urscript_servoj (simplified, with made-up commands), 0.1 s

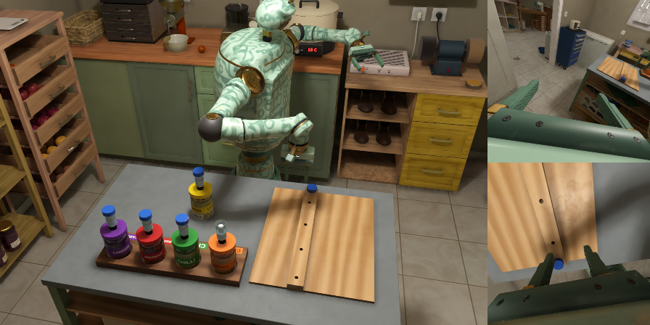R joints 48 92 -47 128 120 -103 -34, 329 -408 149, -1 -1 -100, -98 -21 1, 57. L joints -44 73 52 114 -57 53 -77, 433 375 266, 61 -72 -34, -76 -65 1, 110. Torso joints 341. Base. Camera 689 -1646 1125, -34 74 -58, 92 39 -3
right: servoj([0.8422, 1.6056, -0.8259, 2.2340, 2.0928, -1.7972, -0.5857])
right: rq_move(124)
left: servoj([-0.7740, 1.2715, 0.9044, 1.9857, -0.9925, 0.9331, -1.3382])
left: rq_move(0)
set_torso([0.341])
set_base([0.000, 0.000, 0.0000])

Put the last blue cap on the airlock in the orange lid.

right: servoj([0.8208, 1.4201, -0.8458, 2.2368, 1.9988, -1.8679, -0.4849])
left: servoj([-0.7736, 1.2710, 0.9038, 1.9853, -0.9914, 0.9337, -1.3398])
set_base([0.000, 0.000, -0.0001])
